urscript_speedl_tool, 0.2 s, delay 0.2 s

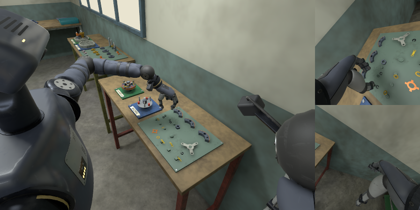R 239 316 142, 0 100 0, 95 0 30, 96, tips 15 -12 123, 21 106 124, 4 106 125, -13 107 122, -28 104 102. L 53 572 757, 0 100 0, -100 0 3, 37, tips 15 -21 124, 24 -73 125, 6 -72 125, -10 -40 66, -21 -39 60. Base. Camera 672, 0 60 80, 100 0 0

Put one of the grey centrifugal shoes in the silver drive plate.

speedl(in_tool([0.000, 0.000, 0.000, 0.00, 0.00, 0.00]), a=5) # right
rq_move(0) # right
set_thumb([0.000, 0.000, 0.000]) # right
set_index([0.000, 0.000, 0.000]) # right
set_middle([0.000, 0.000, 0.000]) # right
set_ring([0.000, 0.000, 0.000]) # right
set_little([0.000, 0.000, 0.000]) # right
speedl(in_tool([0.172, -0.193, 0.046, 0.01, -0.02, -0.64]), a=5) # left
rq_move(168) # left
set_thumb([0.000, -0.007, 0.000]) # left
set_index([0.000, 0.005, 0.000]) # left
set_middle([-0.002, 0.006, -0.003]) # left
set_ring([0.000, -0.003, 0.005]) # left
set_little([-0.001, -0.003, 0.005]) # left
set_base([0.000, 0.000, 0.00])
